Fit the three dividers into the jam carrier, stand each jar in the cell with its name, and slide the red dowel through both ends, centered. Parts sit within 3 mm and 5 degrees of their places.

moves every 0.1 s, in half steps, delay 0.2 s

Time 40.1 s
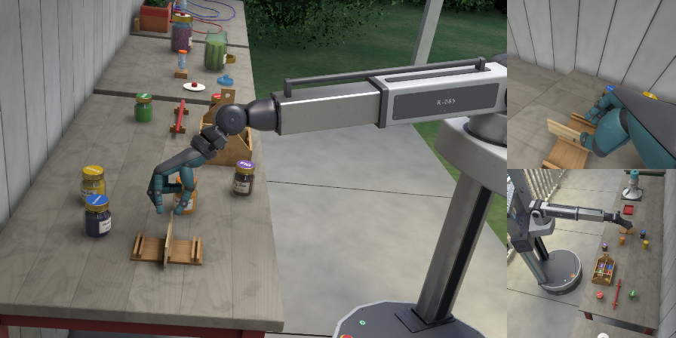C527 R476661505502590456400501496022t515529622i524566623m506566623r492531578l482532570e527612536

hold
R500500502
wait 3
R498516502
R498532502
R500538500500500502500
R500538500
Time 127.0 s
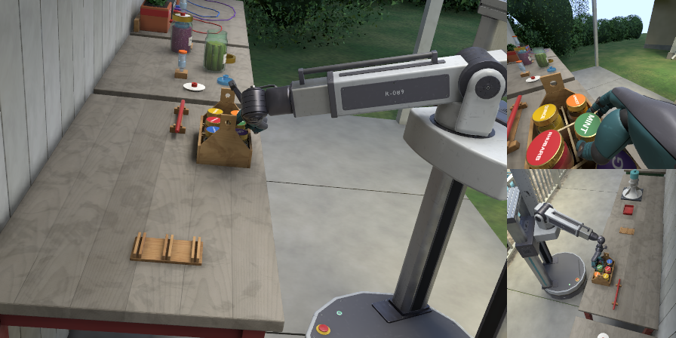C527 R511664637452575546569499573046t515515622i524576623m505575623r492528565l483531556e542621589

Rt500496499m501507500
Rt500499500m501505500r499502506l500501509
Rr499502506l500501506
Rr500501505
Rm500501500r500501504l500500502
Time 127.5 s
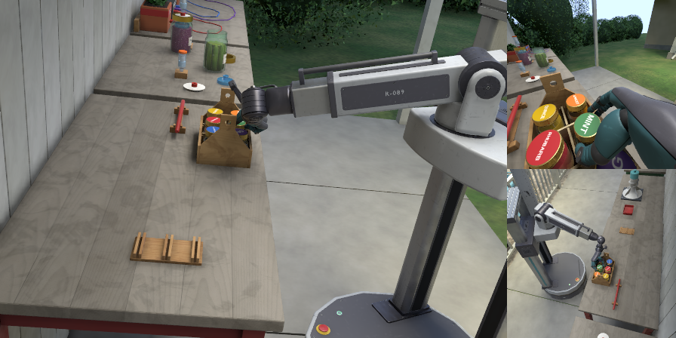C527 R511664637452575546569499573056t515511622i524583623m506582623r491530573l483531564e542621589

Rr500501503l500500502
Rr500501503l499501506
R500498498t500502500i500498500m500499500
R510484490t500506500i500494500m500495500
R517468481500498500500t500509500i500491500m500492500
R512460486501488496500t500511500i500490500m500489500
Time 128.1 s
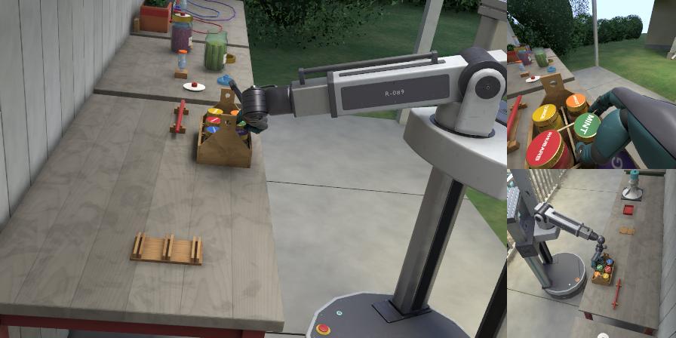C527 R512662636452575546568499573050t515515622i524579623m506580623r492531578l482532570e543620588

R500462498504478491500t500496500i500490500m500489500
R486472513506470489500i500495500m500496500
R475482521506466487500i500496500m500496500
R470486526506464487500t500504499m500499500r500500499l501500500
R469488528508464486500t500501500r499500500
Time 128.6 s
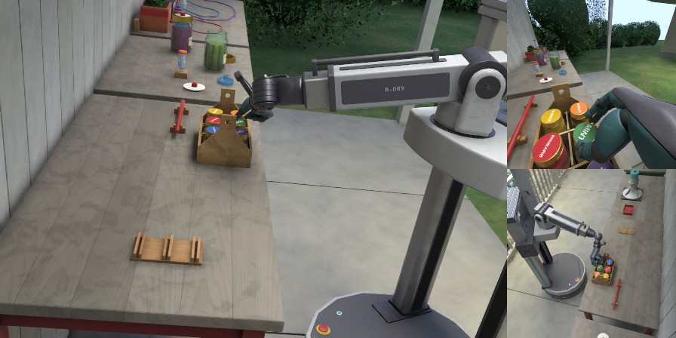C527 R511654637449578538552492585041t515513622i524568623m506570623r492531578l482532571e548614589

R468486526508464488500t500504500m500499500
R468486526506464489500t500505500
R468486526506464487500t500509500
R470488526508464486500t500507500
R470488526508464488500t500506500
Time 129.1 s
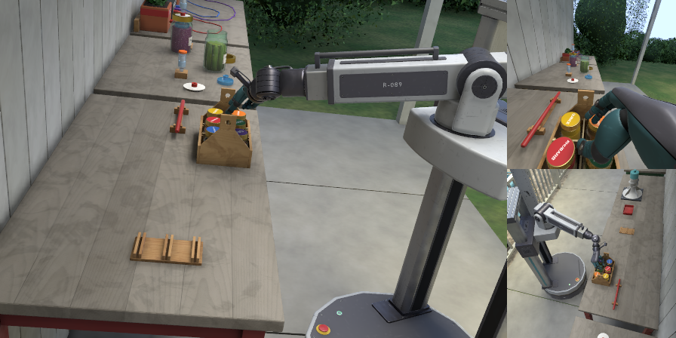C527 R503651644449582525520483597032t515521622i524567623m506568623r491531578l482532570e550611599

R468486526506464489500t500503500i500499500m500499500r500500499
R468486526506464487500t501510497i499495499m500495498r501499497l501500498
R468488526508464486500t500501500i500501500m501500500r500500499l500501500
R468488526508464488500t499500500i500502500m500501500
R468490526506464489500t499498501
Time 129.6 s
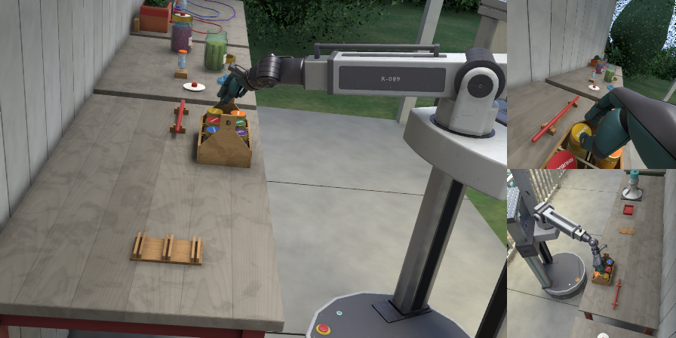C527 R494648651454588513481476595021t516529621i523565623m507565622r491531577l482532569e549607610

R468492526506464487500l501500501
R468496526506464487500
R468498526506464487500
R468500526508464486500
R466504525508464486500
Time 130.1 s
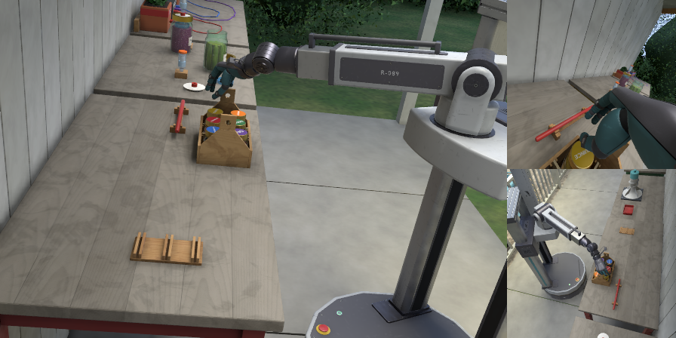C527 R486647658462593503448477582024t515528622i524567623m506567622r491531578l482532570e545604624

R466510525508464486500
R468512524506464487500
R468514524506464487500
R468514524506464487500
R468514524508464486500
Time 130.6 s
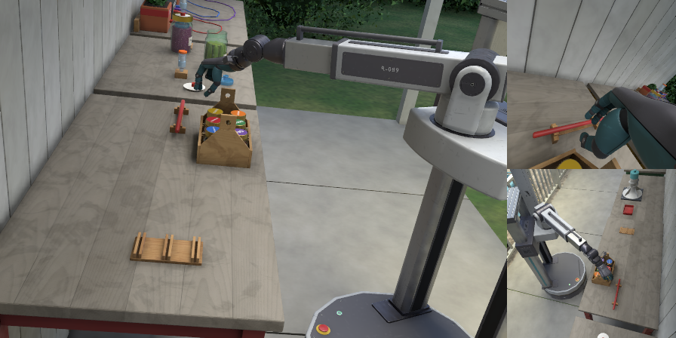C527 R478650665474597497422481559024t515528622i524567623m506567622r491531578l482532570e537604638

R468514524508464486500
R468516524506464487500
R468516522506464487500
R466516523508464488500
R466516525508464486500
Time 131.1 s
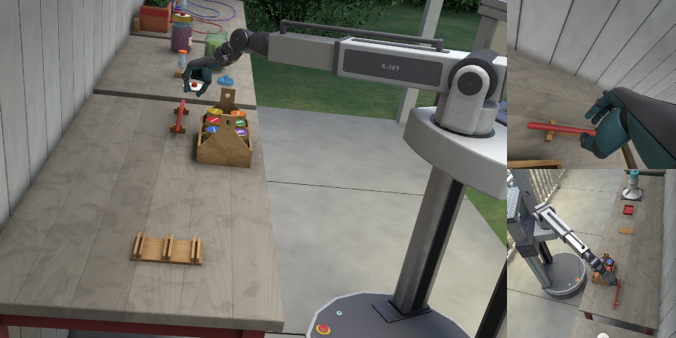C527 R470654672488599497405489529024t515528622i524567623m506567622r491531578l482532570e526604653

R468516524506464487500
R469524520506466487500
R471534520506468489500
R480542512502478491500
R491542506501490496500
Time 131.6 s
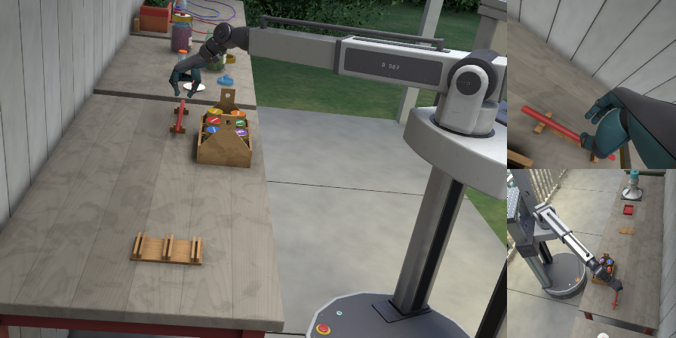C527 R463661678500600500400500498024t515528622i524567623m506567622r491531578l482532570e512607667

R498528500
hold
hold
hold
R499514496
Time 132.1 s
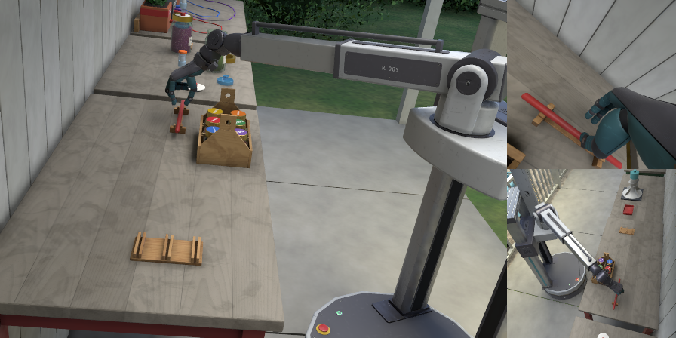C527 R463666679501600500400501496024t515528622i524567623m506567622r491531578l482532570e510611669

R499530496
R500538498
R500536498
R502534498
R500528498
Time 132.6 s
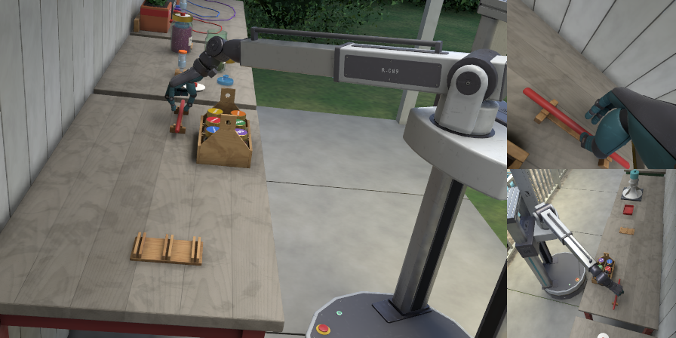C527 R463674678501600500400501496024t515528622i524567623m506567622r491531578l482532570e510618669

R500516498
hold
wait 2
Rt500503500i500497500m500498500
Rt500505500i500496500m500497500
Ri500496500m500497501
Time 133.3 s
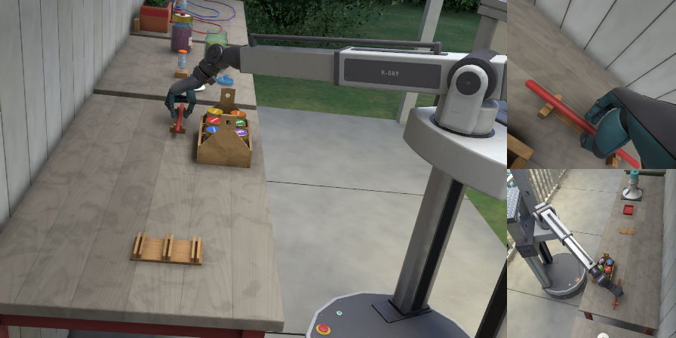C527 R463677678501600500400501496023t515529622i524567623m506567622r491531578l482532570e510621669

Rt500504500i500495499m500497500
Rt500504500i500496499m500496500
Rt500504500i500497499m500495500
Rt500499500i500503501
Rt500501500m501500500
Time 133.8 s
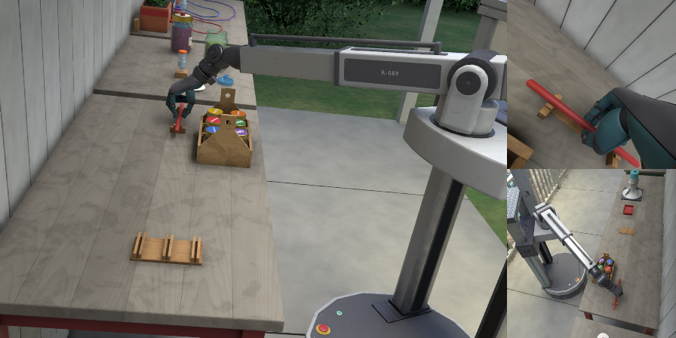C527 R463677678501600500400501496012t515534622i524561622m506562623r491531578l482532570e510621669

Rt501506498i500501500m500498499r500500498l501500499
Rt501511496i499496499m500496498r501499496l501499497
Rt501512495i499495498m499494497l502499496
Rr500499496l502499496
R498488498i500497499m499493497r500499496l502500496
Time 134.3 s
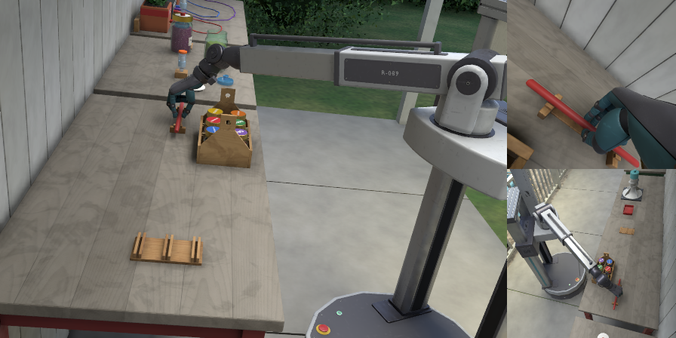C527 R463677678501600500400501496010t515536621i523561622m506561623r492531575l482531567e510621669

R498468498t501510497r500499496l501500496
R500442498r500499496l501499496
R500420498i499496500r500499496l501499496
R498406498r500499496l501500497
R498398498i499495499r500499496
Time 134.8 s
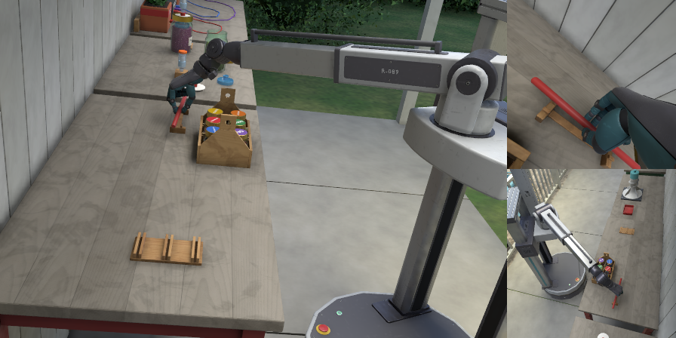C527 R463666678500600500400501496010t516537621i523562622m506560623r492529570l484530561e511612668

R498396498r500499496l500501498
R498400498
R498414498
R500438498t500510496i500496499r500500497l500500499
R500460498
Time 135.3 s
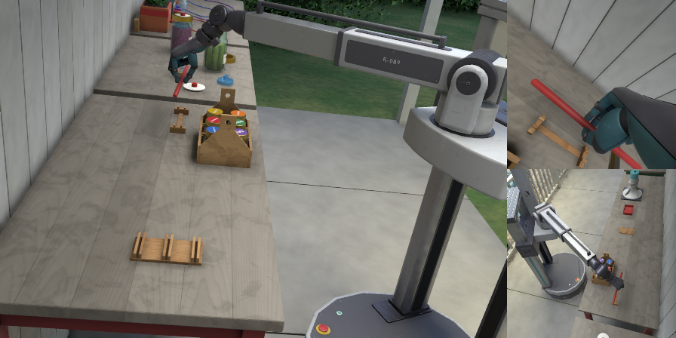C527 R462642678501600500400501496010t516536622i523561622m506560622r492528566l483531557e510589668

R498482498
R498496498
hold
hold
hold
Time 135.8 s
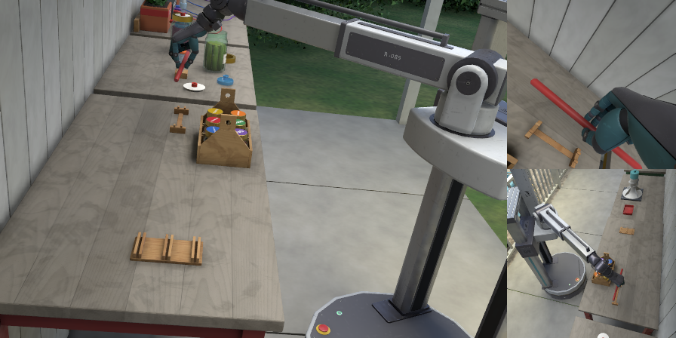C527 R462635679501600500400501496010t516536621i523561622m506560622r492528564l483531556e510585669

B499501500
B494506500
B485515500
Rt499509497r500501498 B475525500
B468532500
R506494497500500502500 B466533500
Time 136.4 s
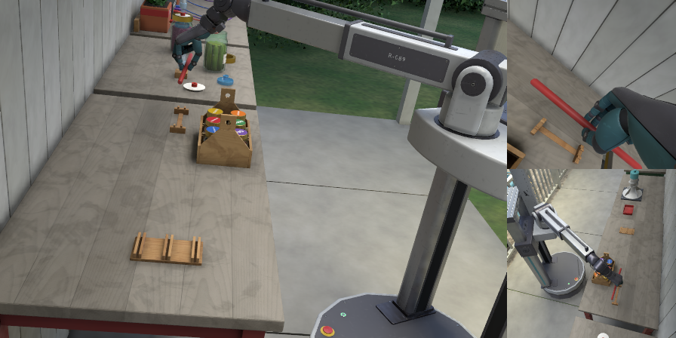C527 R472635675501600500400501496010t515536621i523561622m506560623r492528564l483531556e518584665

R500500500 B469530500
B476523500
B486514500
hold
hold
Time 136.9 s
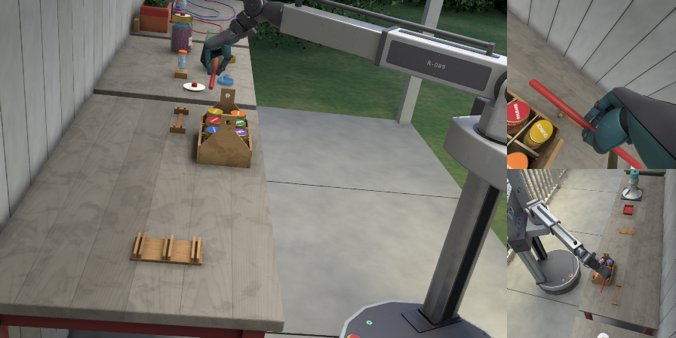C527 R489635669500600500400500496010t515536622i523561622m506560622r493529563l483531556e537585659

hold
hold
hold
hold
hold
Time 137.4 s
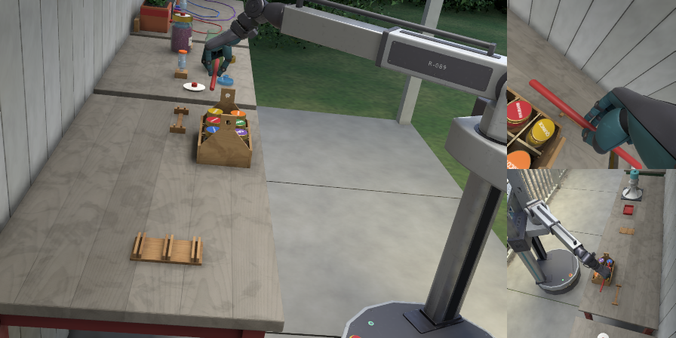C527 R489635669500600500400500496010t515536622i523561622m506560622r493529563l483531556e537585659

R495504517500500508500
R493510540501500518500
R491518563501500526500
R489522573500498533500
R494526578501498536500
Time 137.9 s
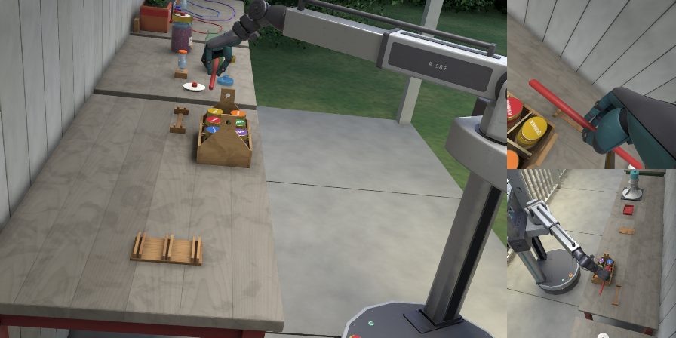C527 R487637677489599500401489496010t515536622i523561622m506560622r493529563l483531556e540590666

R502526577501498538500
R513528569501500538500
R523526559501500536500
R533526549501500536500
R543526543501500536500
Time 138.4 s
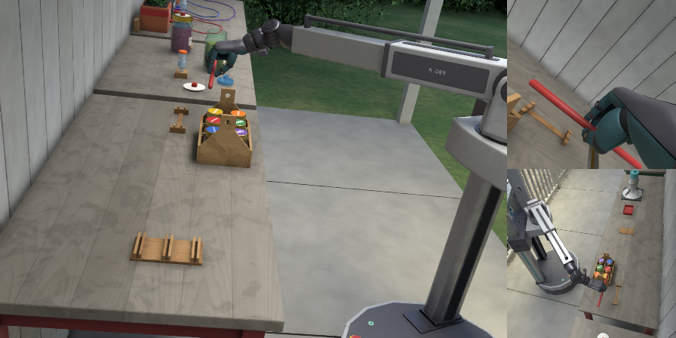C527 R489645698453588500412453494010t515536622i523561622m506560622r493529563l483531556e552607684

R547524536500498535500
R546524526500498533500
R533518500500498524500
R520510476501500514500
R507504474
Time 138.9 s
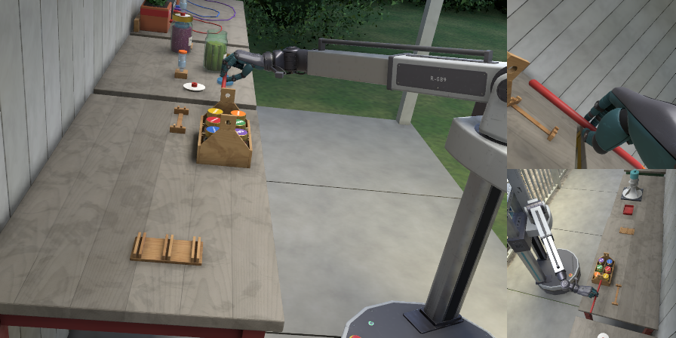C527 R498650705432573500427432494010t515536622i523561622m506560622r493529563l483531556e568626691

hold
R497498496
hold
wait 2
R503496493
R506494489
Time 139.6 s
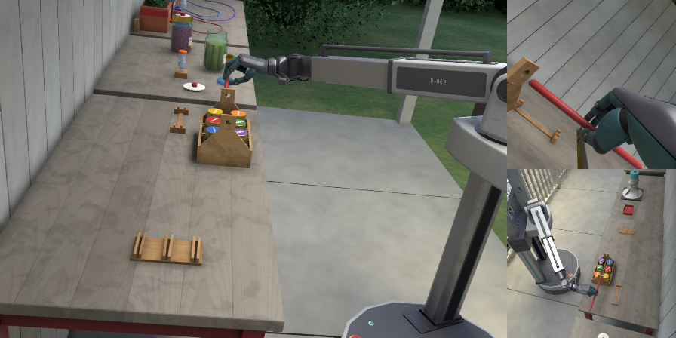C527 R499650702430571500429430494010t515536622i523561622m506560622r493529563l483531556e570627688

R510492486
R508492486
R503496485
R501498486
R499498486
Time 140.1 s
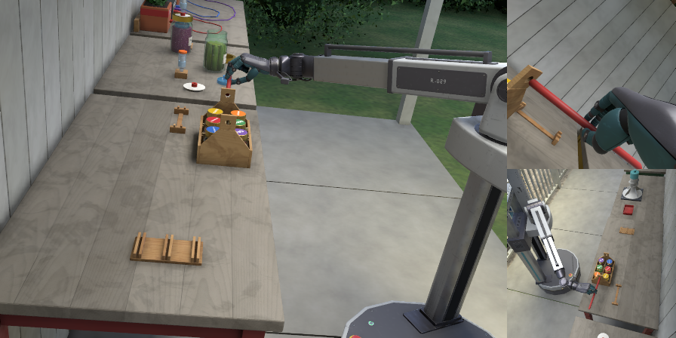C527 R501649699430571500429430494010t515536622i523561622m506560622r493529563l483531556e571626686

R499498486
hold
hold
hold
R497502493498496500500t501511496i499495499m500492497l501500501
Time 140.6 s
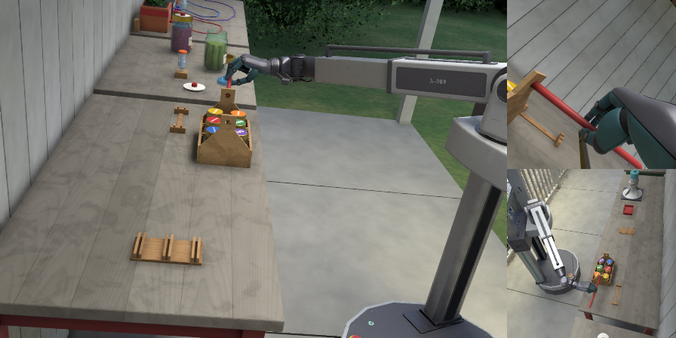C527 R501649697430571500429430494010t514536622i523561622m506560622r493529563l483531556e572626684

R495504487496494501500t501512496i499494499
R493506483494494501500
R494506479494496501500r499500499
R496504466496496501500
R499502451t502513495
R501500441
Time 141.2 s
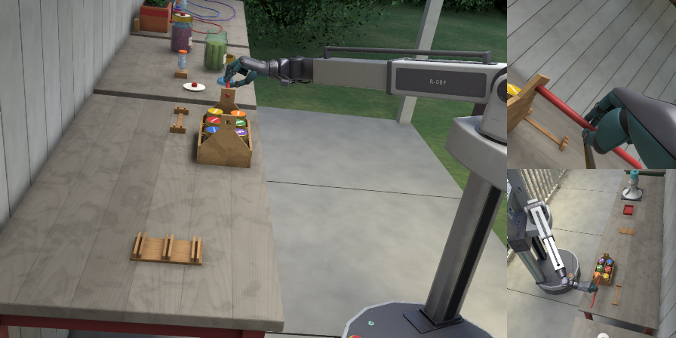C527 R500650693429570494430429494009t514535622i523560622m506559622r492529564l483531556e571628682

R502500436
R502500436
R503500438
R501500441
R501500449
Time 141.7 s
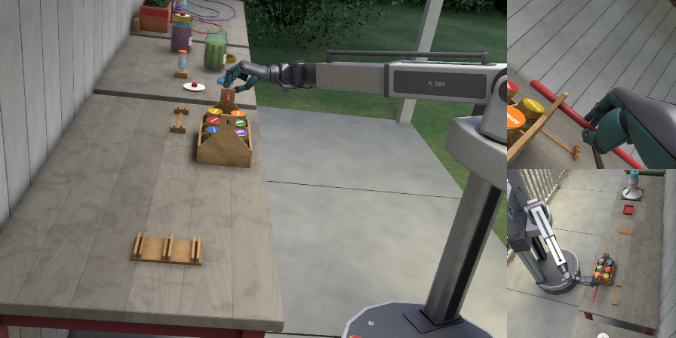C527 R501651680429570493430429494009t514536622i523560622m506559622r492529564l483531556e572628669

R500498467
hold
hold
R499500496
Rt502510497i500496499m500494498l500500501
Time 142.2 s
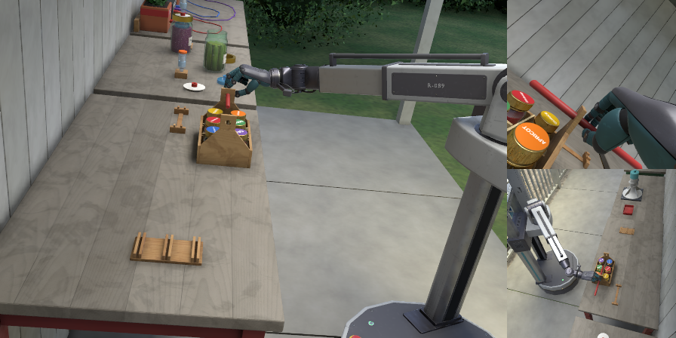C527 R501650672429570493430429494009t514536622i523560622m506559623r492529564l483531556e573627663

Rt501503499i500499500m500498499r500500499l500500501
Rt500499500i500501500m500501500r501500500l501500500
Rr501500500l501500500
Rt500499500i500501500m500501500r499500500
Ri500501500m500501500r499500500
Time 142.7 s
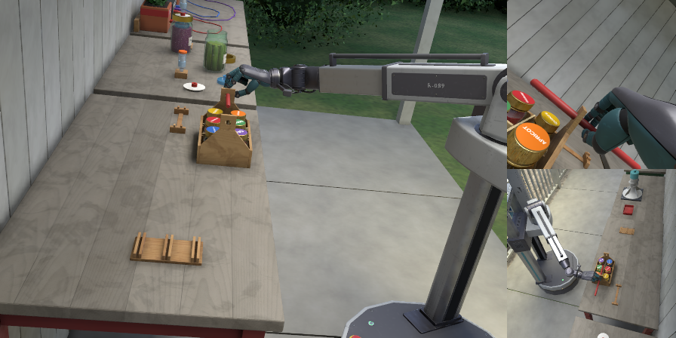C527 R501650671429570493430429494013t514533622i523562623m506561623r492529564l483531556e573627663

Rt500497500i500503500m500503500
Rt500494500i500505500m500505500r500500503l500500503
Rt501495500r500499505l500500508
Rm500503500r499501508l500500506
Rl500501509
Ri501500500r500501504
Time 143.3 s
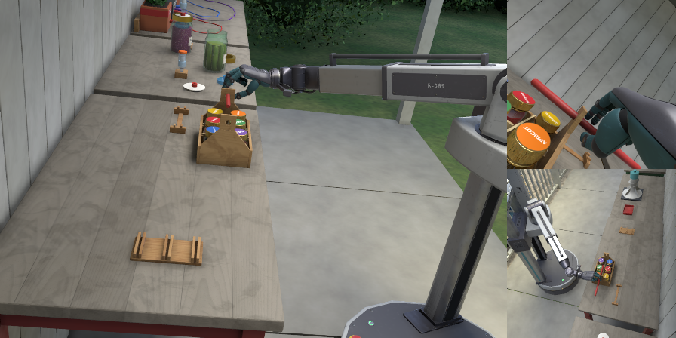C527 R501650671429570493430429494024t515528622i523567623m506566623r492529571l482531563e573627663

Rr500501503
Rr500501503l500502504
Rl500501502
Rr500501502l500501502
Rl500500502
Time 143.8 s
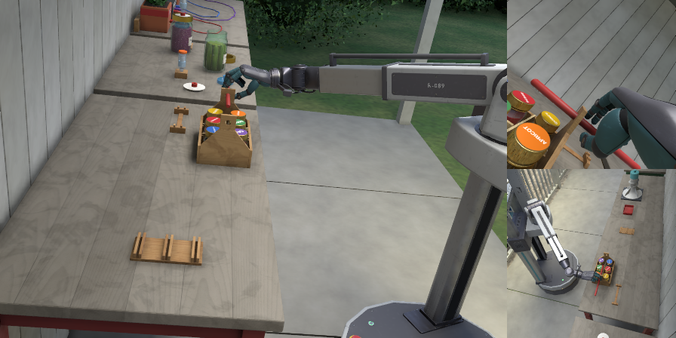C527 R501650671429570493430429494024t515528622i524567623m506567623r492531577l482532569e573627663

R502498498t500499500i500501500m500501500
R512486500
R524474498
R532466486
R531468468498502500500
R522478443496504499500
R508490423496504499500
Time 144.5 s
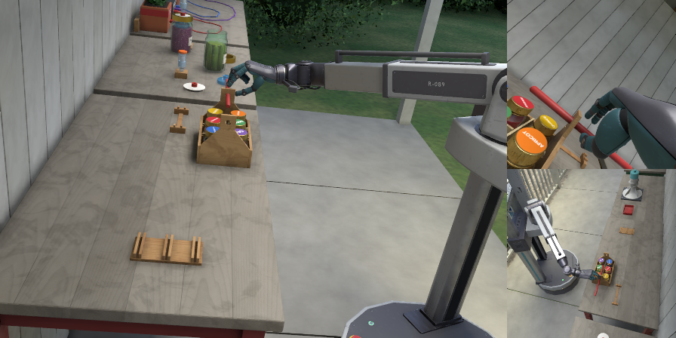C527 R507644669429570493430429494026t515527622i524568623m506568623r492531578l482532570e579622660

R494502424498504498500
R484512438498504498500
R479520463
R474524482
R475524495
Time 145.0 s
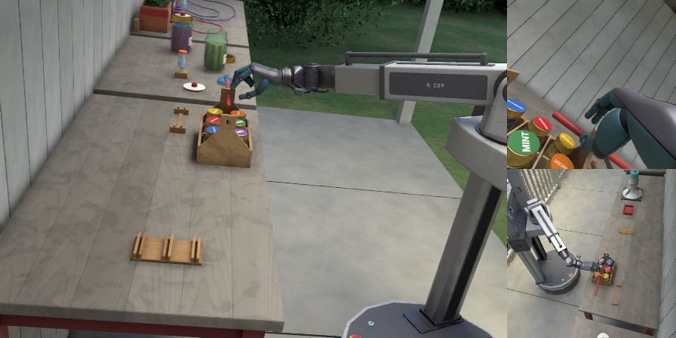C527 R506645653430571494429430499026t515527622i524568623m506568623r492531578l482532570e579622644

R477522496
hold
R496504499
hold
hold
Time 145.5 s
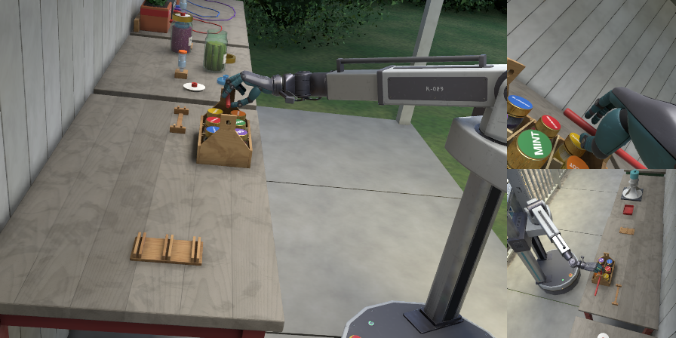C527 R502649652430571494429430499026t515527622i524568623m506568623r492531578l482532570e575626644

Rt500502500m500498500
Rt500505500i500496500m500495500
Rt500505500
Rt500505500i500496500m500495500
Rt500505500i500496500m500495500
Rt500504500i500496500m500495500
Rt500504500i500496499m500497500
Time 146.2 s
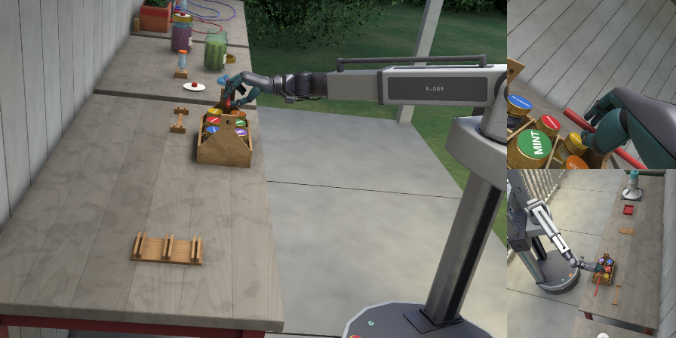C527 R502649652430571494429430499013t515534622i524562623m506561623r492531578l482532570e575626644

Rt500499499i500496499m500500499
Rt500502499i500501500m500498499
Rt501508497i499499500m500495498r500500499l501500499
Rt502514495i499496499m500492497r500499496l501499497
Rt502516494i498493498m500491496l502499496
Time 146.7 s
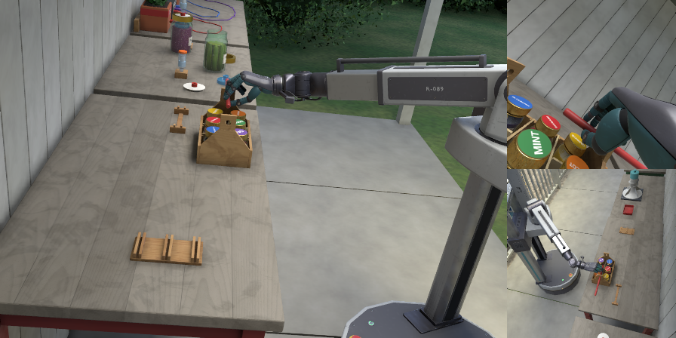C527 R502649652430571494429430499011t515534622i524561622m506560623r492531578l482532570e575626644

R497500496r500499496l502499496
R497502493502500502500r500499496l502500496
R498504490506502501500r500499496l501499496
R498504490r500499496l501499496
Rr500499496l501499496
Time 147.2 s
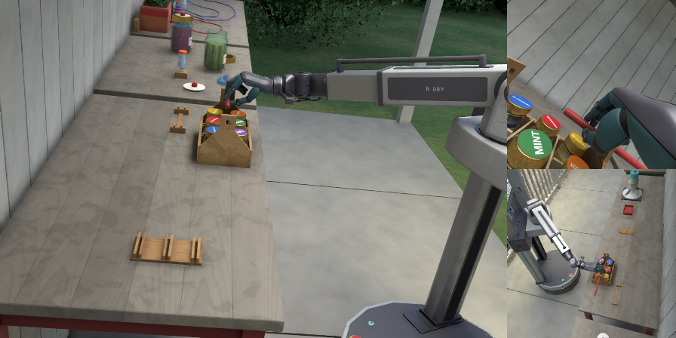C527 R502650652429571496429429498009t515536622i523559622m507559623r492529572l484530563e575626643

Rr500499496
Rr500499496
R499498494t503517493i499493498m499490496r500499496l500501499
R500498480t503521491i499491498m499488495
R501500461500498500500r500500497l500501499
R501500449t503521491l500501499
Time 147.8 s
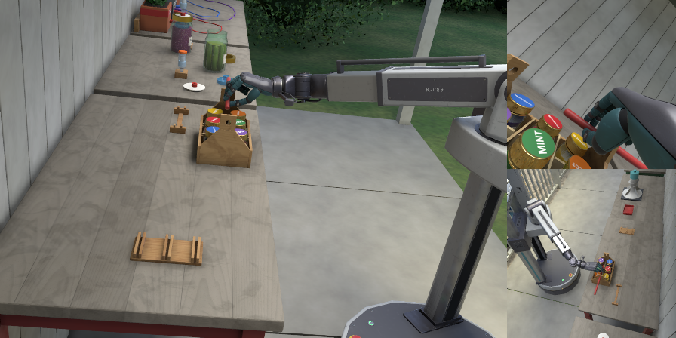C527 R502650649429571496429429498008t514536621i523559622m507559623r492528566l483530558e576626641

R500500445498498500500r499501498
R502500443
R502500443t504522491r500501498
R502498443498498500500
R502500443
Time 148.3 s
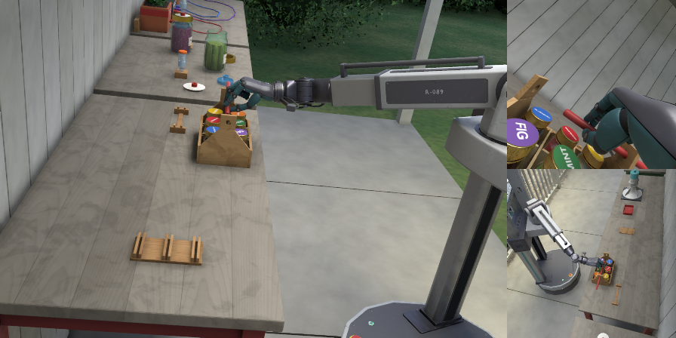C527 R502650637429571495429429498008t514535622i523558622m507559623r492529565l483531557e577626630

R501500449
R500500457498498498500
R501500473
hold
hold
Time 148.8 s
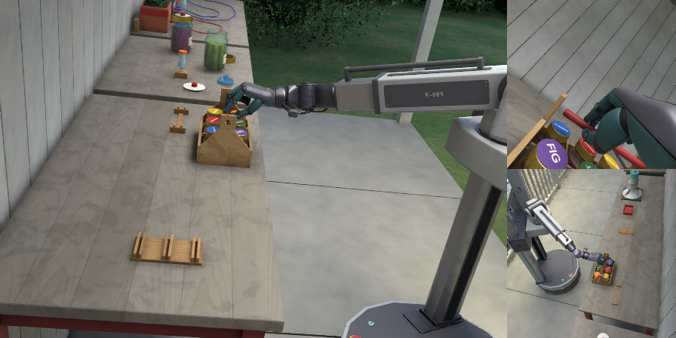C527 R503650626430571493429429498008t514536622i523558622m507559623r492529564l483531557e578626622

hold
R497500493
R498498490
R497498486
R499500482
R499500482
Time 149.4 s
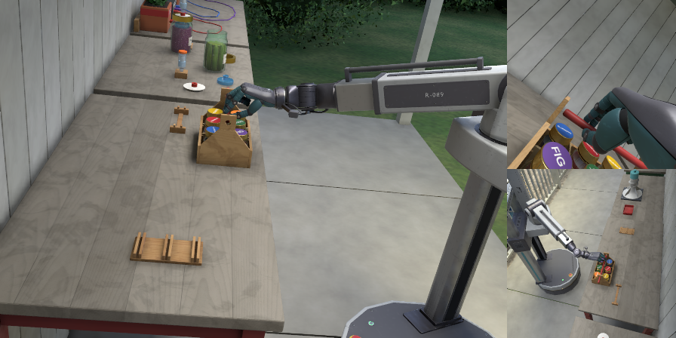C527 R503650625430571493429429498008t515536622i523558622m507559623r492529564l483531557e578625621

R501500484
R499500482
R499502484
R498500490
hold
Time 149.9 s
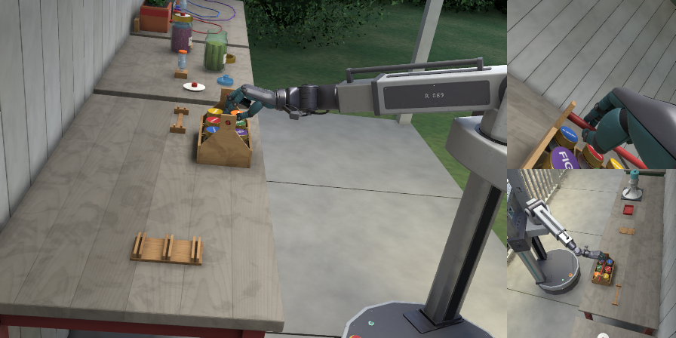C527 R503650621430571493429429498008t514536622i523558622m507559623r492529564l483531557e579625617

R497500496
Rt505522490i499493498m498488494r499500498
hold
R498500490
R499500484
R498502480
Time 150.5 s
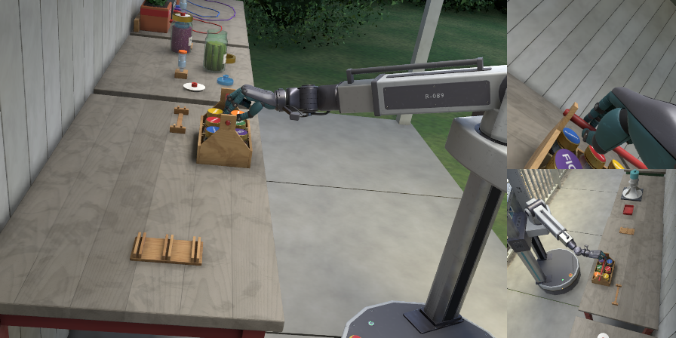C527 R503650620430571493429429498008t515536622i523558622m506559623r492529564l483531557e579625617

R499502482
hold
R497500494
R497500496
hold
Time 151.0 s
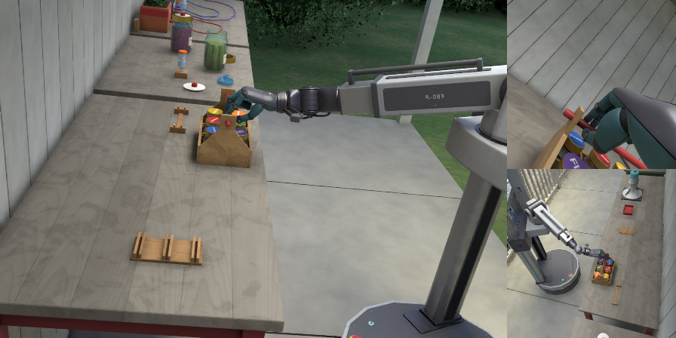C527 R503650617430571493429429498008t515536622i523558622m506559623r492529564l483531557e579625614

Rt503517493i500495498m500491496r500500499
Rt501506498i500498500m500497499
Rt500499500i500501500m500501500r499500500
Rr499500500
Ri500501500m500501500r500500499
Rt501500500i500501500m500501500r500500499
Rt501498500i500503501m500503500
Rt501493500i500507501m500506500r500500503l500500504
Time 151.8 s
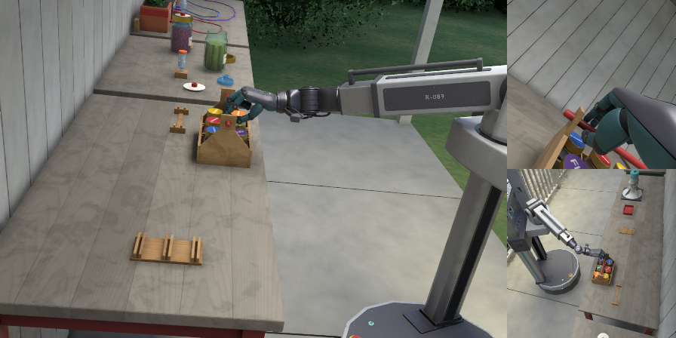C527 R503650617430571493429429498012t514533622i523560622m506561623r492529564l483531557e579625614

Rt501490500i500509501m500509500r500501507l500500505
Rt500493500i500507500r500501505l500500505
Rt500497500i500504500r500500503l500501508
Ri500501500r500501503l500501505
Rt500501500i500500499l499502504
